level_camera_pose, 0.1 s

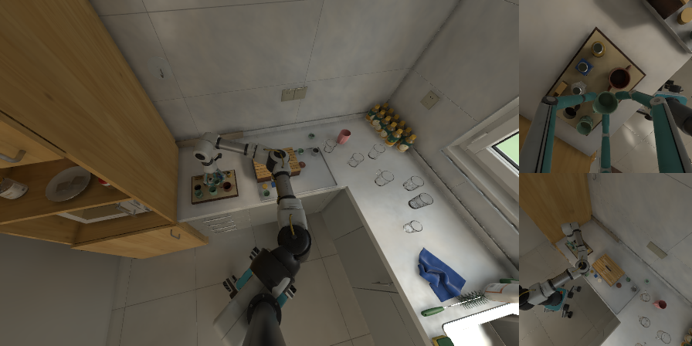R -267 938 505, 0 100 -1, 37 -1 -93, 42, tips 0 -26 199, 24 14 199, -24 14 199. Base. Head -46 59. Camera 1074, 0 86 51, 100 0 0
R433734376500600499537499407042t500500500i500500500m500500500 B500500500 E500500

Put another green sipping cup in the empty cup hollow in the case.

R414733377500600500530500405027t500510498i486492496m513492497
